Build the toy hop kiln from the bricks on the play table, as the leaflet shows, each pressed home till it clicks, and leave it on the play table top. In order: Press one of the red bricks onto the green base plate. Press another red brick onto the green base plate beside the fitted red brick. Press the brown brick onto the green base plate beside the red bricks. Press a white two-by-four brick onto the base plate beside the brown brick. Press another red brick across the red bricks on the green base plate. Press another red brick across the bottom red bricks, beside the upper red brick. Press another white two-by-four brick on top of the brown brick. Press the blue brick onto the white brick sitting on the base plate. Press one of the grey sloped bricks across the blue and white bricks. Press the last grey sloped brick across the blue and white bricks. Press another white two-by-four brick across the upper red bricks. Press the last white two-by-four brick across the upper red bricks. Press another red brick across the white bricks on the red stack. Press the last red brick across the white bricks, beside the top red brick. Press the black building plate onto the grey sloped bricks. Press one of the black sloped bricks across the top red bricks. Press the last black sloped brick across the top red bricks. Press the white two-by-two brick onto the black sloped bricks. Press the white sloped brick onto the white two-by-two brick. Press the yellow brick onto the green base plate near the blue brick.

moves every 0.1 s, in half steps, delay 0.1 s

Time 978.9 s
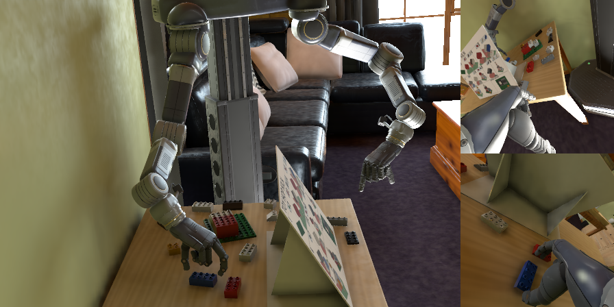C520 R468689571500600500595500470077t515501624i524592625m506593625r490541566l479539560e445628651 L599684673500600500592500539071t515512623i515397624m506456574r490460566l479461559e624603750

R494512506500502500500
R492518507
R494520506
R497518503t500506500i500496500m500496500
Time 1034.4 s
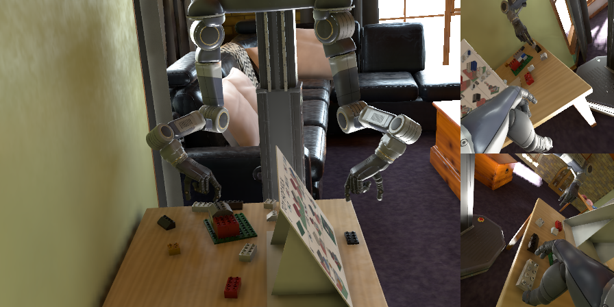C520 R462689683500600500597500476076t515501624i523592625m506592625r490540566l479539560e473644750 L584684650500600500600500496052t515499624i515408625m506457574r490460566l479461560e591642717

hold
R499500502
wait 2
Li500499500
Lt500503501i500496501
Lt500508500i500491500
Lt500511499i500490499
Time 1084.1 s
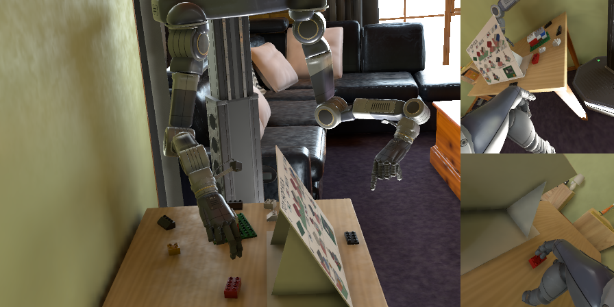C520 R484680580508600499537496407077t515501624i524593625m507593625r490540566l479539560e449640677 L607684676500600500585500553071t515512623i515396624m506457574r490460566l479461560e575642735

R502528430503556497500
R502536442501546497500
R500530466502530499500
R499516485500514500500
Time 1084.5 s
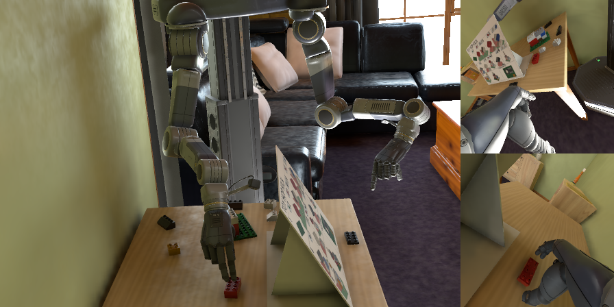C520 R485687562511599498490500401077t515501624i524593625m507593625r490540566l479539560e452635662 L607684676500600500585500553071t515512623i515396624m506457574r490460566l479461560e575642735

R499508496
hold
hold
hold
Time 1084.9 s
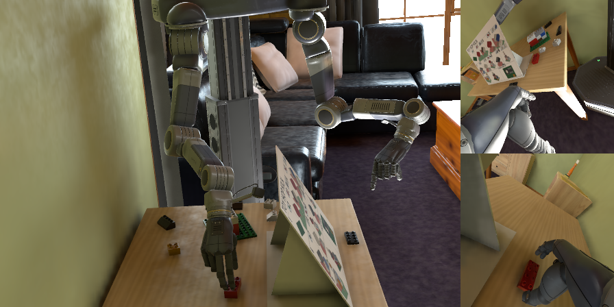C520 R485689560511599498484500401077t515501624i524593625m507593625r490540566l479539560e453634660 L607684676500600500585500553071t515512623i515396624m506457574r490460566l479461560e575642735

hold
hold
hold
R499498503
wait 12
R499500503
R499504504
R499512504500502500500
R501518504
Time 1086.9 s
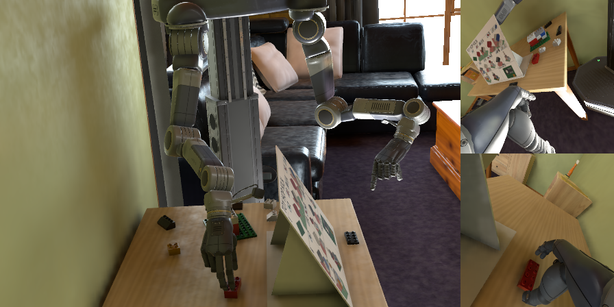C520 R485690560511599498483500401077t515501624i524593625m507593625r490540566l479539560e453634660 L607684676500600500585500553071t515512623i515396624m506457574r490460566l479461560e575642735

R501522504
R499520504t500505500i500494500m500495500
R499514503t500506500
R500506500t500506500i500494500m500495500
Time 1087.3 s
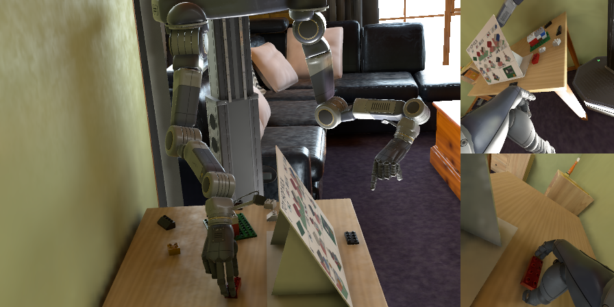C520 R485695560511599498483500401071t515503624i524589625m507590625r490540566l479539560e454635660 L607684676500600500585500553071t515512623i515396624m506457574r490460566l479461560e575642735

Rt500505500i500494500m500495500
Rt500505500i500494500m500495500
R499498503t500505500i500494500m500495500
Rt500501500i500499500m500500501
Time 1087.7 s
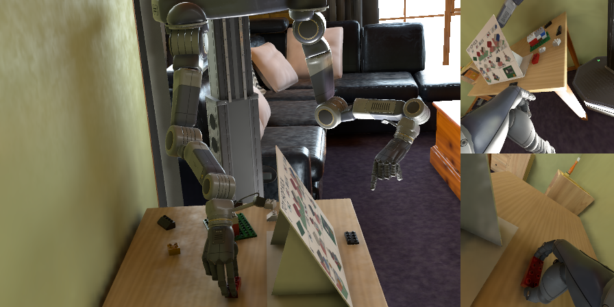C520 R485695560511599498483500401061t515508624i524583625m507584625r490540566l479539560e454635660 L607684676500600500585500553071t515512623i515396624m506457574r490460566l479461560e575642735

Rt501514500i499494500m500495500r500501499l500500499
Rt502528497i499488499m499489498r500500497l500500497
Rt502537493i499482498m499483496l501500497
Rt502535493r500500497l501501497
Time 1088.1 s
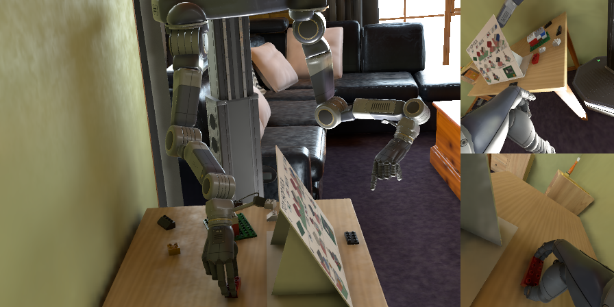C520 R485695560511599498483500402058t515510625i524583625m506584625r490540564l479539558e454635660 L607684676500600500585500553071t515512623i515396624m506457574r490460566l479461560e575642735

R501496508500496500500t502535492i499480497m500482496r500500497l501501497
R499492517500492500500r500500497
R500486540499482504500r500500497l500500498
R501476561499470509500
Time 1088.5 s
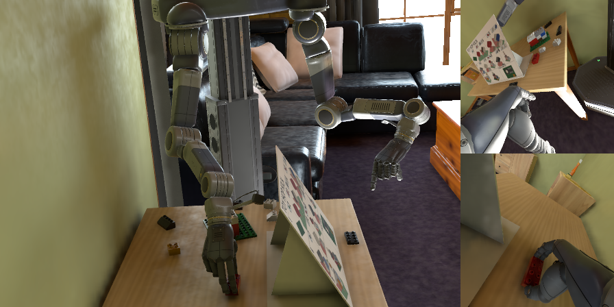C520 R485694563511599498487500401058t515511625i524583625m507583625r491540560l479540554e454635662 L607684676500600500585500553071t515512623i515396624m506457574r490460566l479461560e575642735

R502468577499460509500t503535492r500501497l500500498
R502464583499458509500
R503464579499460509500
R503464566501466508500r499501499l500501499
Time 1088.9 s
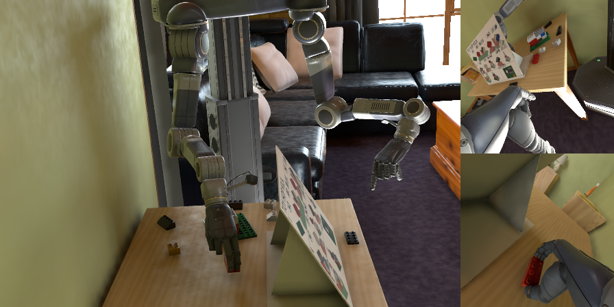C520 R486687580504600499516498401058t515511624i524583625m507583625r491541557l479540552e452641678 L607684676500600500585500553071t515512623i515396624m506457574r490460566l479461560e575642735

R502468550502474506500
R500474534501482504500
R500484519i498480497r500502499l500501499
R499492509503496501500
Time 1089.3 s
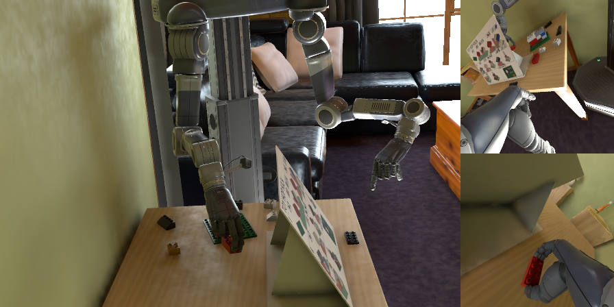C520 R486681589500600499534499406058t515511624i524583625m507583625r490541556l478541551e455643687 L607684676500600500585500553071t515512623i515396624m506457574r490460566l479461560e575642735

hold
R498498501
hold
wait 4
Rt504535492 B500501498
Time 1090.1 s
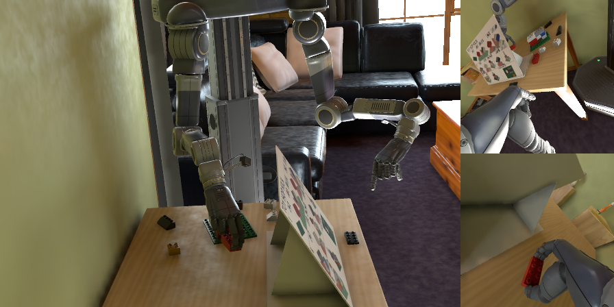C520 R486680590500600500535500406058t515511624i524583625m507583625r490543556l478542551e455643687 L607684676500600500585500553071t515512623i515396624m506457574r490460566l479461560e575642735

B498503491
B495507480
B493512467
B491516455
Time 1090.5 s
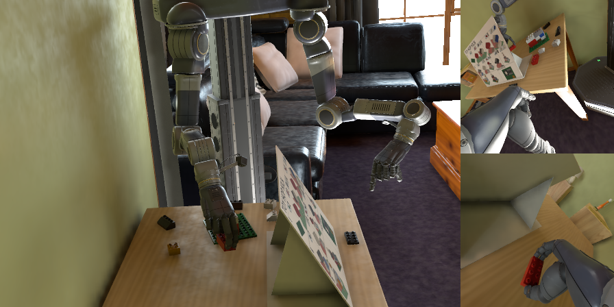C520 R481680592500600500531500405058t516510624i524583625m507583625r490543556l478542551e454643690 L606684673500600500587500549071t515512623i515396624m506457574r490460566l479461560e576642735

B489519445
B487522437
B486525431
B485526427
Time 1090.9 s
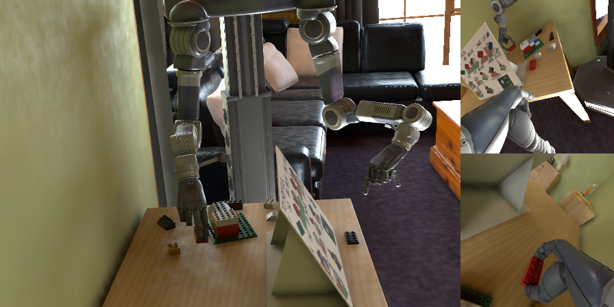C520 R463680607500600500513500401058t516510624i524583625m507583625r490543556l478542551e454643706 L600684664500600500594500533071t515512623i515396624m506457574r490460566l479461560e581642730

B485526426
B486526427
B487525431
B488522436
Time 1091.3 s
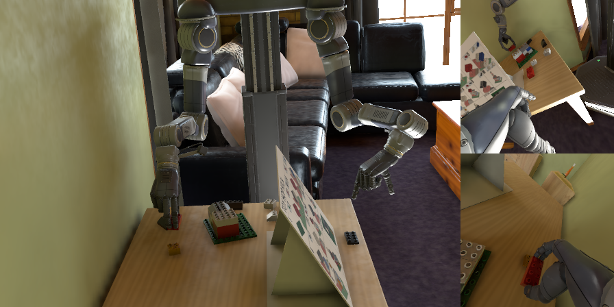C520 R444680629500600500490500400058t516510624i524583625m507583625r490543556l478542551e457643728 L591684654500600500599500511071t515512623i515396624m506457574r490460566l479461560e587642722

B489519444
B490516453
B492513465
B495508477
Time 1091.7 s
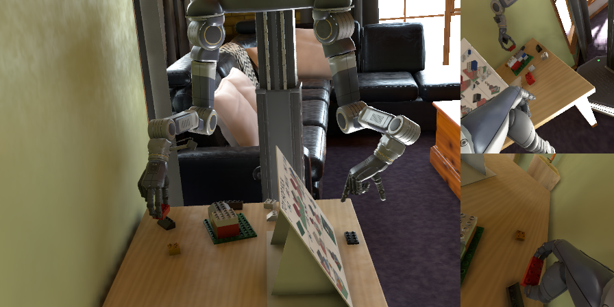C520 R434680646500600500476500403057t516511624i524583625m507583625r490543556l478542551e463643744 L583684649500600500600500496071t515512623i515396624m506457574r490460566l479461560e590641716

B498503490
hold
hold
hold
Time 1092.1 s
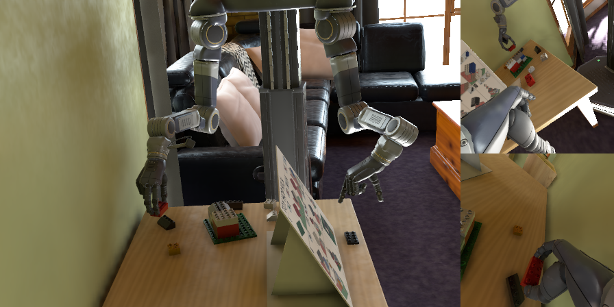C520 R432680651500600500472500404057t516511624i524583625m507583625r490543556l478542551e465643748 L581684647500600500600500492071t515512623i515396624m506457574r490460566l479461560e591641714

hold
hold
hold
hold
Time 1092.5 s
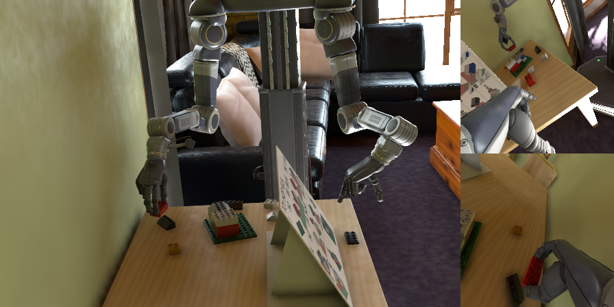C520 R432680651500600500472500404057t516511624i524583625m507583625r490543556l478542551e465643748 L581684648500600500600500492071t515512623i515396624m506457574r490460566l479461560e591642714

hold
hold
hold
hold
hold
Rt502535492
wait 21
R506490502500498500500 L500498500t500494502i500502501
R516480499500496500500 L498498496t500485501i500511501
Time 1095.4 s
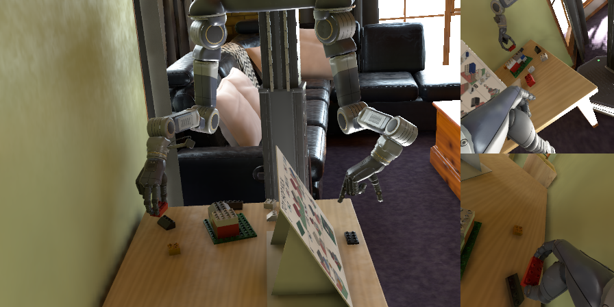C520 R432680651500600500472500404058t516510624i524583625m507583625r490543556l478542551e465643748 L581684647500600500600500492071t515512623i515396624m506457574r490460566l479461560e591642714

R539468490500490497500 L493500485t500484499i500512501
R560460484501482496500 L490500473t500489496i500512496
R582470477501474496500t501535492m499482495 L488498462500498500500t500491491i500511488
R597486473500470493500 L484498457t501489485i501512483
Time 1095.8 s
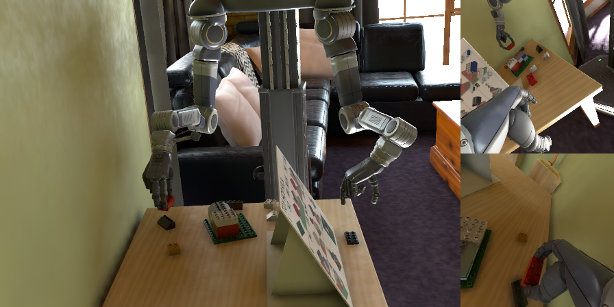C520 R440674649501600501479501402058t516510624i524583625m507583625r490543556l478542551e464642746 L579684644500600500600500491047t515495622i515410625m506457574r490460566l479461560e592641711

R606494472500470493500 L482498453t501489487i501509487
R604498473500470493500 L482498453498498499500t500497498i500502500
R601500475499472492500 L482498453t500492498i501507499m500500498r500500498l500500498
R592498477499474492500 L483500454499498502500t500499497i499498502m500500501r500500501l501500500
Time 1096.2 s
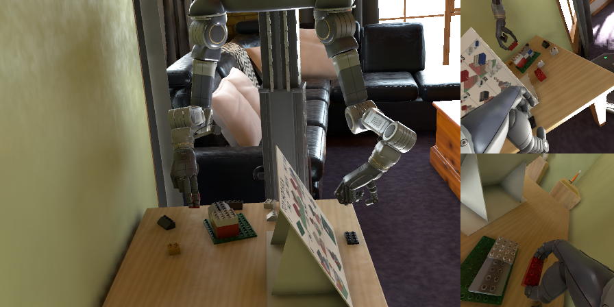C520 R463672643506600502503502400057t514510624i524582625m506583625r490543556l478542551e461642742 L576684633501600501600500493028t516483609i516423610m506457574r490460566l479461560e595638702

R577498481497476493500e478490469 L483500454499498502500t501492495i501504500m500500499r500500499l500500499
R562500485499482494500 L482500456t500502498i500499497m500500501r500500501l500500501
R541508490498488496500 L482502456498498499500
R526516494498492496500 L483504458i500498498
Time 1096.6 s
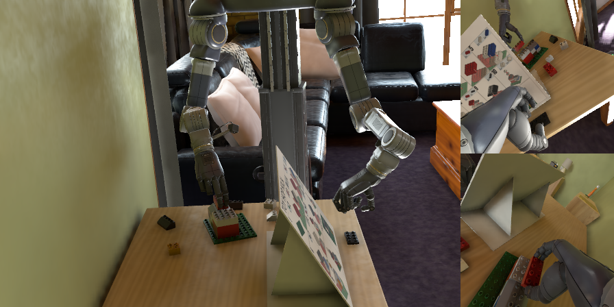C520 R479672638510599503519501402057t514510624i524582625m506583625r490543556l478542551e457640736 L572685624500600501600500494022t516478606i516426611m506457573r490460565l479461559e596634693

R513518499500496497500 L488504469i500499500
R504514501 L491506481
L494506491
R500500503 L498506499
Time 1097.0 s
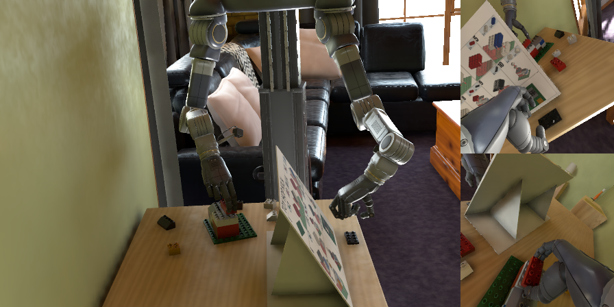C520 R484676637512599503524500403057t514510624i524582625m506583625r490543556l478542551e457640735 L569686615501600500600499495026t516481606i516425608m506457574r490460566l478461560e595630685

Rt503536493 L502506501
L500504500
L499504502
hold
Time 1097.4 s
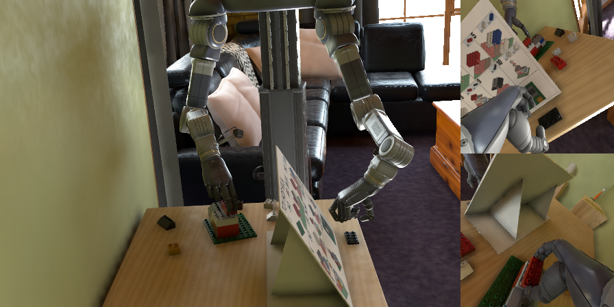C520 R485676637512599503524500403058t514510624i524582625m506583625r490543556l478542551e457640736 L569688614500600500600500495026t516481606i516425608m506457574r490460566l478461560e595629685

L500502503
Rt504537492i498482498m500483496
hold
hold
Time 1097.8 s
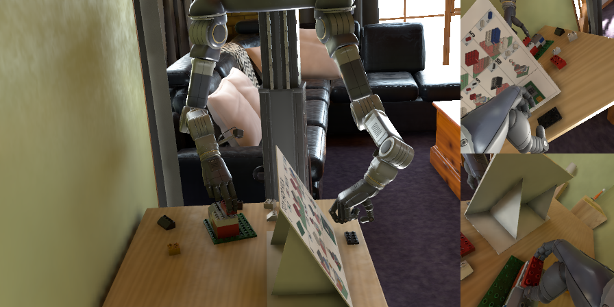C520 R485676637512599503524500403058t514510625i524582625m507582625r490543556l478542551e457640736 L569689614500600500600500495026t516481606i516425608m506457574r490460566l478461560e595629685

hold
hold
L498498503
hold
L498498503
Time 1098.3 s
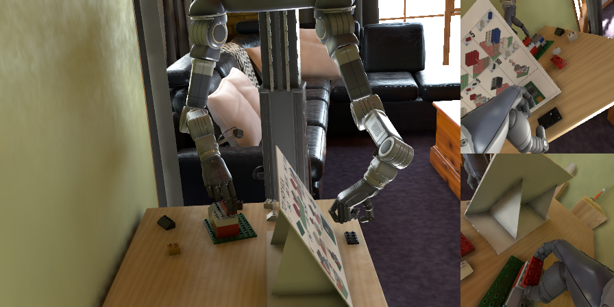C520 R485676637512599503524500403058t515510625i524582625m507582625r490543556l478542551e457640736 L568688614500600500600500495026t516481606i516425608m506457574r490460566l478461560e595629685

hold
hold
R502506501500502500500
R503512502501504498500
R502510504
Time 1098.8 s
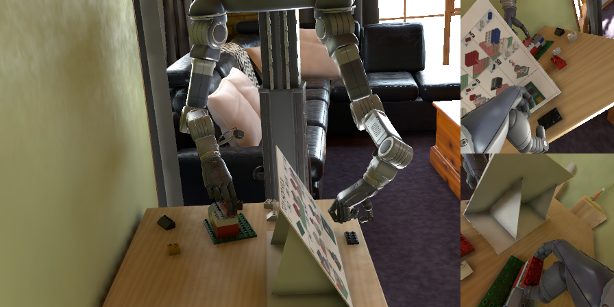C520 R485677637512599503523500403058t515510625i524582625m507582625r490543556l478542551e457640736 L568688615500600500600500495026t516481606i516425608m506457574r490460566l478461560e595629685

R499504502
hold
R499500502
R498500503
R499500504
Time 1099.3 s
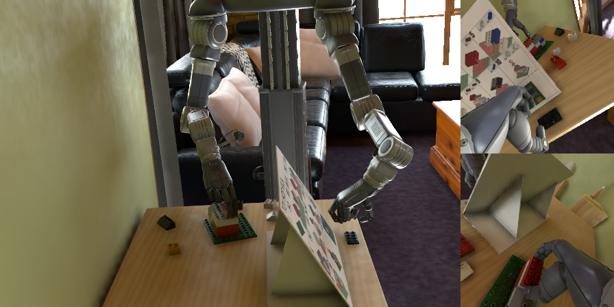C520 R485678637512599503522500402058t515510625i524582625m507582625r490543556l478542551e458640736 L568688615500600500600500495026t516481606i516425608m506457574r490460566l478461560e595629685

R502500504
hold
R500504503
R499510502
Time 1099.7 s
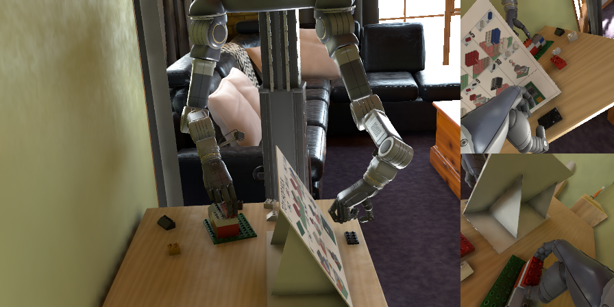C520 R485678637512599503522500402058t515510625i524582625m507582625r490543556l478542551e458640736 L568688615500600500600500495026t516481606i516425608m506457574r490460566l478461560e595629685

R499518502
R500526503
R500530503
R499532502
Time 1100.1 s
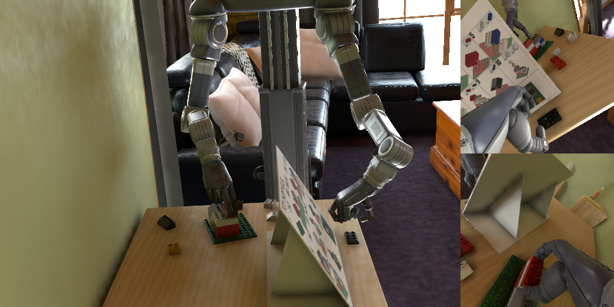C520 R485679637513599502522499402057t516509625i524582625m507582624r490543556l478542551e458640736 L568688615500600500600500495026t516481606i516425608m506457574r490460566l478461560e595629685

hold
hold
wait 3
R499516504t501520498i499491499m499492499
R499508504t499500500i500499500m500499500
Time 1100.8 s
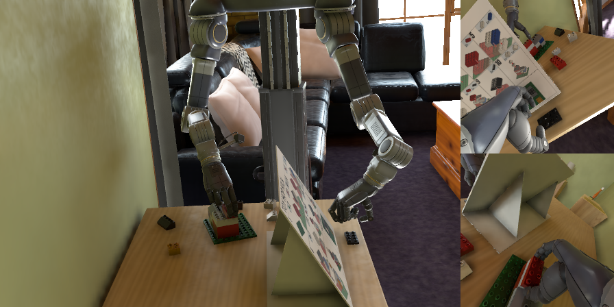C520 R485680637513599502522499403057t516508624i524581625m507581624r490543556l478542551e458640736 L568688615500600500600500495026t516481606i516425608m506457574r490460566l478461560e595629684

R499504504t500498500i500501500m500501500
R501500506t500498500i500503500m500502500
R501496506t500497500i500504500m500503500
R499492504t500494500i500507500m500508501r500499502l500499501
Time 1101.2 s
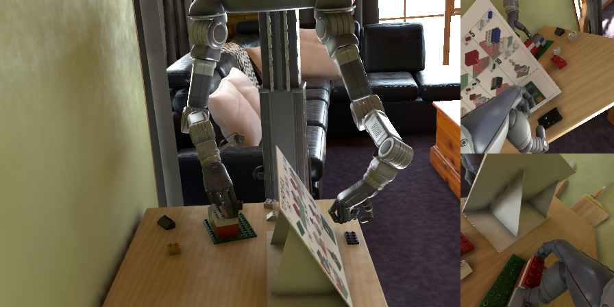C520 R485680637512599503522500403063t516506624i524583625m507583624r490543556l478542551e458640736 L568689614500600500600500495026t516481606i516425608m506457574r490460566l478461560e595629685

R499486502t500494500i500508500m500510501r500497503l501498505
R499480502t500497500m499506501r500498506l500499504
R504472505497496500500r500499504l501498504
R507468515497492500500t500501500l501499504
